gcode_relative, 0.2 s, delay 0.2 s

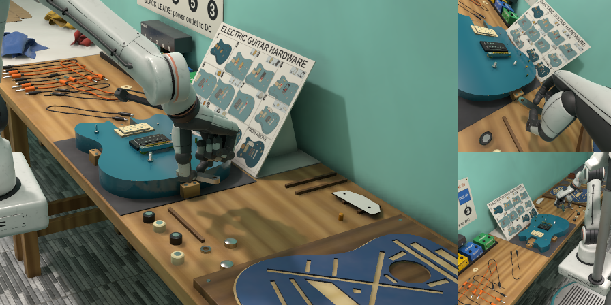R 460 -307 878, 3 -1 -100, 83 56 2, 5, tips 24 47 155, 26 83 157, 9 64 89, -15 61 79, -31 60 72. Base. Camera -66 -1515 1520, 40 82 -41, 90 -43 2

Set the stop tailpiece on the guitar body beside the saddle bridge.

G91 G1 X-0.3 Y47.5 Z1.4 A-0.3 B0.1 C16.3 S0.0
